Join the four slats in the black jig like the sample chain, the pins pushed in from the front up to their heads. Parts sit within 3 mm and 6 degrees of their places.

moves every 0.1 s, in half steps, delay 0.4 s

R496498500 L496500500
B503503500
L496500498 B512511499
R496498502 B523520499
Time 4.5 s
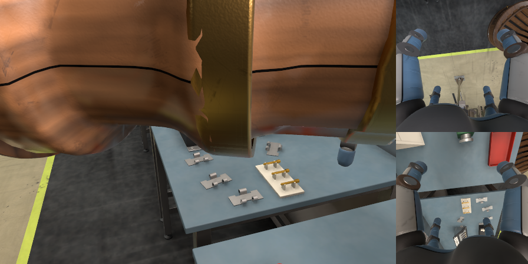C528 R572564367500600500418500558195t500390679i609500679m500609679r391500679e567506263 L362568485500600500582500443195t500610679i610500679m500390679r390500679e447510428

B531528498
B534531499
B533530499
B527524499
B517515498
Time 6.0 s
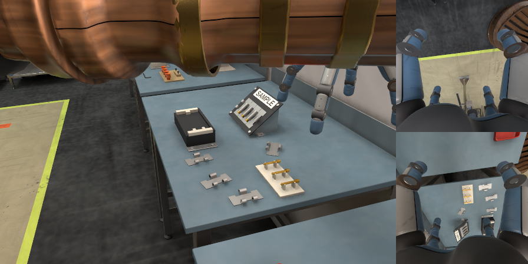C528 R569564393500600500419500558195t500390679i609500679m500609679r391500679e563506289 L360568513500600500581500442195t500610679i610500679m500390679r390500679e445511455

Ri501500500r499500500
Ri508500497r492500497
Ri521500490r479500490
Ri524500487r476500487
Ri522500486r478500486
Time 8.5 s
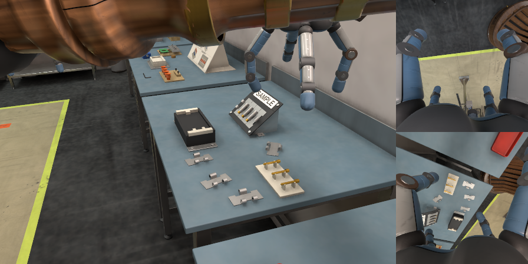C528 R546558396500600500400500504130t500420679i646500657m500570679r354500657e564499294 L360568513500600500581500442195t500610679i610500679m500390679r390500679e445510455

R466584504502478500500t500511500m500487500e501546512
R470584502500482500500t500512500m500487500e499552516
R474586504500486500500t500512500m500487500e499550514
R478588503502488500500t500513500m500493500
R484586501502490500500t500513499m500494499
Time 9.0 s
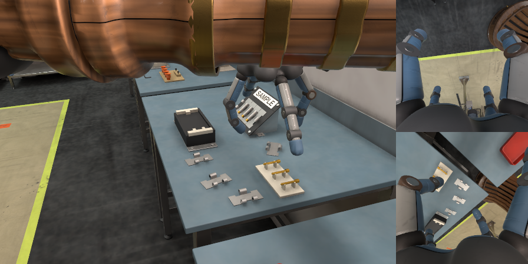C528 R535581398500600500403500478097t500435679i646500657m500552679r354500657e565512298 L360568513500600500581500442195t500610679i610500679m500390679r390500679e445511455

R488584499500494500500t500513499m500496499
R490580499500496498500t500509500m500498500
R492566501t500505498i498500502m500489496r502500502
R494552500502498500500t500501500i500500501m500499500r500500501
R496538500t500501500m500499500
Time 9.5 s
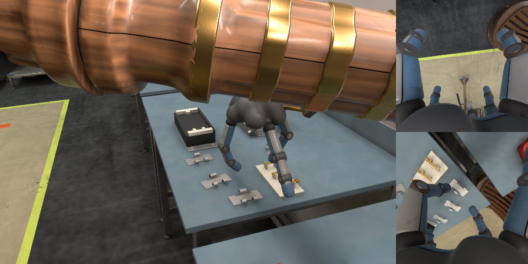C528 R531603399499600500405499468067t500453679i646500657m500540679r354500657e564523300 L360568513500600500581500442195t500610679i610500679m500390679r390500679e445510455

R498524498t500508498i497500503m500491497r503500503
R498510498t500501501i500500499m500502501r500500499
Rt500501500i500500499m500498500r500500499
Rt500499502i502500498m500507503r498500498
Rm500504501
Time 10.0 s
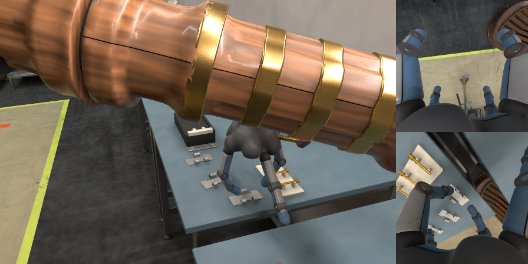C528 R530619399499600500406499466052t500462678i645500658m500533677r355500658e562534301 L360568513500600500581500442195t500610679i610500679m500390679r390500679e445510455

hold
hold
R496496500e503492510
hold
R496496500
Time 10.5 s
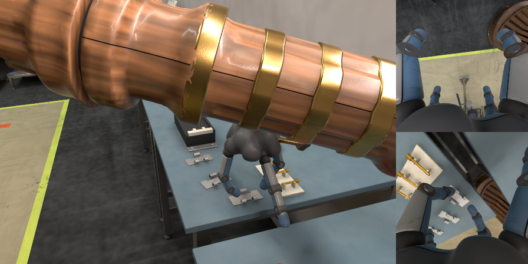C528 R530619399500600500406500466053t500463679i646500657m500536679r354500657e562534301 L360568513500600500581500442195t500610679i610500679m500390679r390500679e445510455

hold
R496498500
hold
R496508500
R498520500
R498526502500500498500
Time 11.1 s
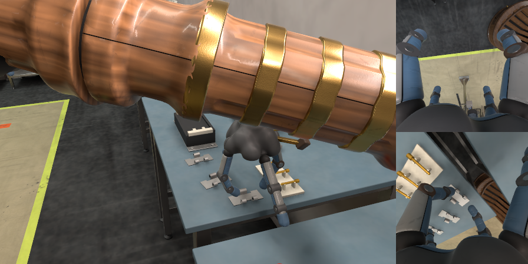C528 R530619399500600500406500466054t500463679i646500657m500537679r354500657e562533301 L360568513500600500581500442195t500610679i610500679m500390679r390500679e445510455

R498526502t500502500m500499500
R496524500t500506500m500495500
R496520498
R498510500t500506500m500495500
R498502500t500506500m500495500
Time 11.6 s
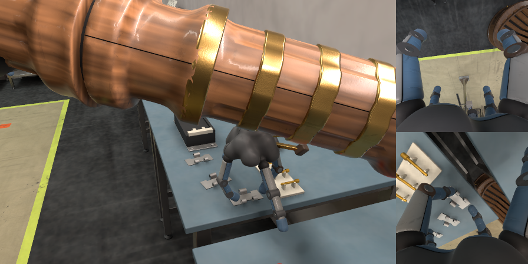C528 R530625400500600500406500466053t500464679i646500657m500536679r354500657e562536302 L360568513500600500581500442195t500610679i610500679m500390679r390500679e445510455

Rt500506500m500495500
Rt500500499m500495500
Rt500507496i498500502m500491496r502500502
Rt500515492i494500505m500480490r506500505
Rt500524487i492500506m500471482r508500506
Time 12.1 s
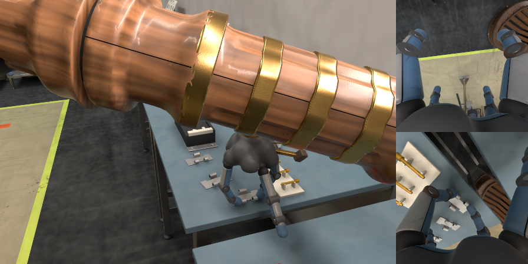C528 R530627400501600500406501466039t500471680i646500657m500530679r354500657e561537302 L360568513500600500581500442195t500610679i610500679m500390679r390500679e445510455

Ri492500506r508500506
Ri492500506m500471483r508500506
R496490498i492500505r508500505
R496476498i492500505r508500505
R496456500500502500500i492500505r508500505
R496438502500504500500i492500505r508500505
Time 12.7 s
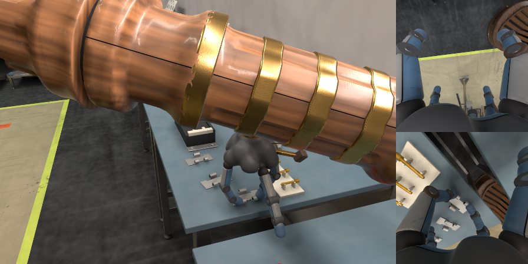C528 R530627400501600500406501466035t500473678i637500664m500528678r363500664e561537302 L360568513500600500581500442195t500610679i610500679m500390679r390500679e445510455

R495420508500508500500i492500504r508500504
R489404519500514500500i492500504r508500504
R484402535500528500500i493500504r507500504e513460545
R477410550498540500500
R470428568498554500500
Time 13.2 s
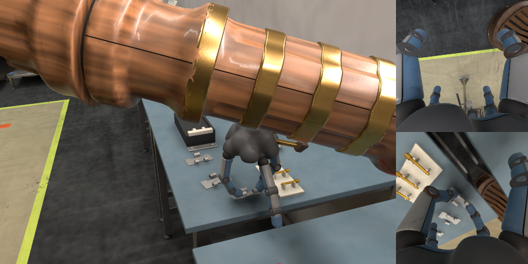C528 R530617400501600500405501468035t500473678i625500672m500528678r375500672e563532302 L360568513500600500581500442195t500610679i610500679m500390679r390500679e445510455

R463446583498566500500
R460468593500576500500i498500501r502500501e491500615
R458486597500578500500e485506613
R458498597500580500500e477516612
R458504597502580498500e471520608
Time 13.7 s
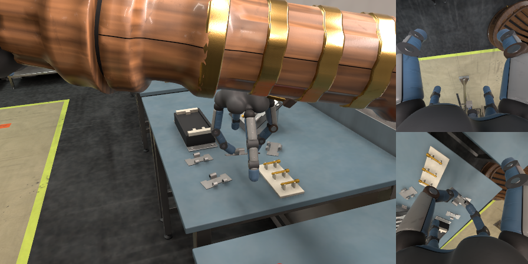C528 R525595411501600500400501498035t500473678i617500676m500528678r383500676e565525315 L360568513500600500581500442195t500610679i610500679m500390679r390500679e445511455

R458506595502580498500e465520605
R458506595502580498500e461516601
R460504597502580498500e456514597
R460504597502580498500e450512597
R460506597502580498500e446510594
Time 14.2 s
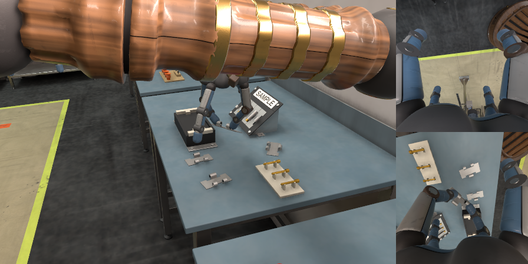C528 R515592438501600498426502567035t500473678i616500677m500528678r384500677e561527345 L360568513500600500581500442195t500610679i610500679m500390679r390500679e445511455

R460506597504580496500e442508590
R460504597504580496500e436508588
R460504595504580498500e431508585
R460508595504580498500e427500583
R462510597504578496500
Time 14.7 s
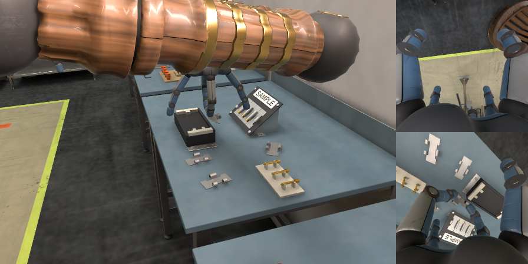C528 R504594467500600496501504600035t500473678i616500677m500528678r384500677e545530377 L360568513500600500581500442195t500610679i610500679m500390679r390500679e445510455

R464512597504578496500
R464520593504578496500
R469530578504568496500
R476538562504552496500e419502549
R487538539506532498500e446504532
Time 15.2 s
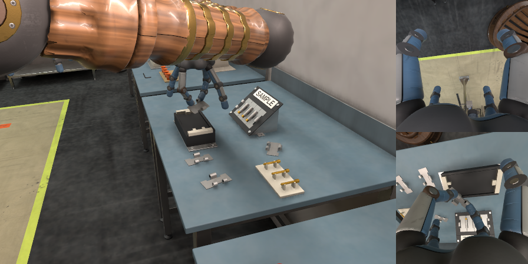C528 R493597495500600496570503571035t500473678i616500677m500528678r384500677e524530401 L360568513500600500581500442195t500610679i610500679m500390679r390500679e445510455

R497530516506514498500
R504518500504504498500
R504506496
hold
hold
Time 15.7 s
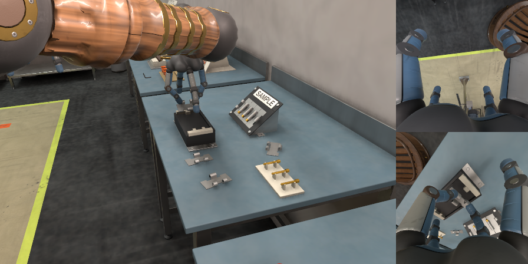C528 R486606512500600496596501529035t500473678i616500677m500528678r385500677e506532412 L360568513500600500581500442195t500610679i610500679m500390679r390500679e445510455

hold
hold
hold
R504496494
hold
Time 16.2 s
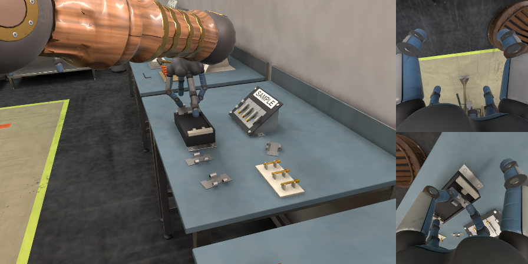C528 R486608512501600497596500529035t500473678i616500677m500528678r385500677e507532412 L360568513500600500581500442195t500610679i610500679m500390679r390500679e445510455

R502498494
hold
hold
R501500492500500502500
R503502486
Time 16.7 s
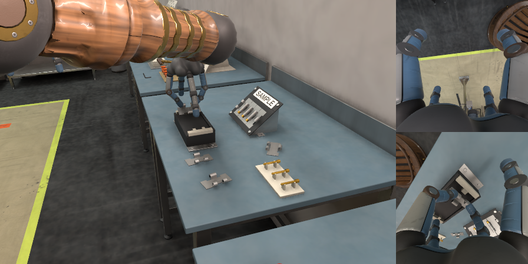C528 R487608512501600497596500529035t500473678i616500677m500528678r385500677e507533411 L360568513500600500581500442195t500610679i610500679m500390679r390500679e445510455

R503508488
R502512494
R500514498
R500512498
R498510500
R498510504
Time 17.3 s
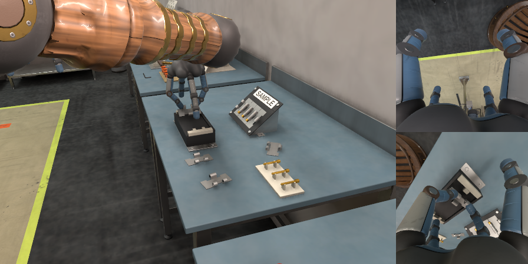C528 R487610511500600497596501529035t500473678i616500677m500528678r385500677e509534410 L360568513500600500581500442195t500610679i610500679m500390679r390500679e445510455

R498510504
R498510504m499470482
R496510504
R498508502
R500504498
